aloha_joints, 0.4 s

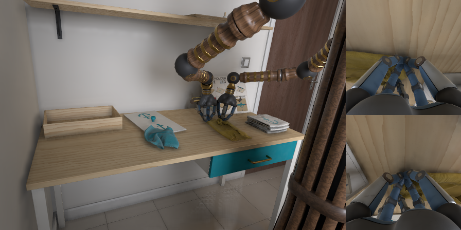R joints 38 56 -96 82 62 -74 -87, 693 -119 21, 0 14 -99, -70 70 10, 1, tips 0 -7 180, 11 0 178, -1 14 179, -8 2 181. L joints 20 57 -91 70 63 -72 -84, 722 -7 20, 1 -14 -99, 72 69 -9, 0, tips 0 10 180, 9 1 178, -1 -10 178, -13 -4 181. Torso joints 489. Base. Camera -416 814 498, 85 -42 -32, -42 -90 7
[0.353, 0.997, -1.581, 1.225, 1.103, -1.260, -1.462, 0.00, 0.000, 0.010, 0.180, 0.009, 0.001, 0.178, -0.001, -0.010, 0.178, -0.013, -0.004, 0.181, 0.667, 0.985, -1.684, 1.434, 1.088, -1.293, -1.520, 0.01, 0.000, -0.007, 0.180, 0.011, 0.000, 0.178, -0.001, 0.014, 0.179, -0.008, 0.002, 0.181, 0.489, 0.000, 0.000, 0.000]

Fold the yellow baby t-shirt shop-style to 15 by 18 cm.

[0.363, 0.994, -1.581, 1.238, 1.104, -1.260, -1.462, 0.00, 0.000, -0.019, 0.160, -0.026, 0.000, 0.150, 0.000, 0.027, 0.150, 0.030, 0.000, 0.148, 0.672, 0.984, -1.687, 1.442, 1.086, -1.296, -1.515, 0.00, 0.000, 0.022, 0.159, -0.027, -0.001, 0.150, 0.000, -0.025, 0.150, 0.034, 0.000, 0.146, 0.488, 0.000, 0.000, 0.000]
